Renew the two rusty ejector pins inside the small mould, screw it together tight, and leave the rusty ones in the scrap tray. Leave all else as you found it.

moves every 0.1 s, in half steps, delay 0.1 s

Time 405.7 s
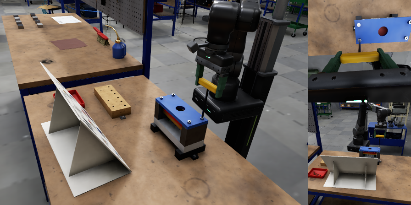C531 R549592426500600500453500588084e591512506

R499502502500558500500
hold
hold
hold
R501502503500540500500
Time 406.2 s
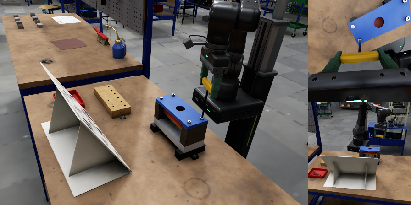C531 R549592426500600500482500598084e591512506

R499502502500574500500
R499502502500588500500
R499502502500584500500
R499502502500558500500
R499502502500530500500
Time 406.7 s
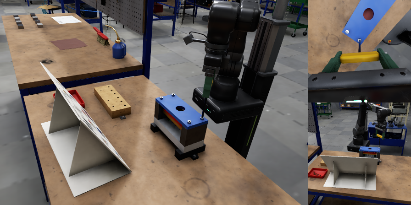C531 R549593426500600500537500593084e591512506

hold
hold
R499502502500496500500
R499500502500484500500
R499490502500478500500
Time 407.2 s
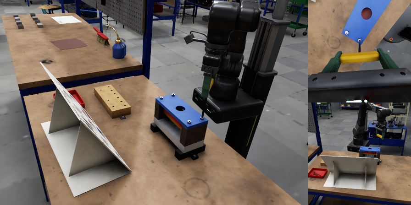C531 R549593426500600500537500593084e591512506

R499478502500472500500
R497472501499440502500
R496476500499404502500
R491486496500388500500
R484492492500386500500
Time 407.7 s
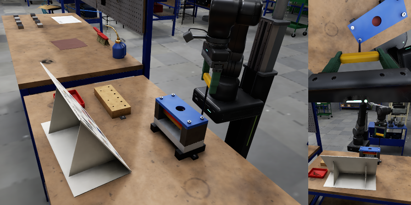C531 R549588426499600500481500598084e591512507

R481498493500384500500
R481498493500384500500
R481498493500384500500
R482498491500384500500
R482498491500384500500
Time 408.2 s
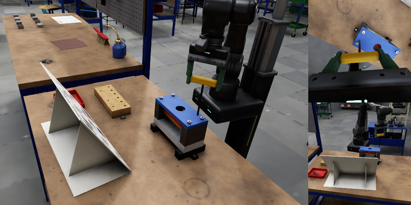C531 R543587422500600500402500521084e588514502

R482498491500384500500
R481498493499384502500
R483500494499384502500
R485502495500388500500
R487504496500400500500
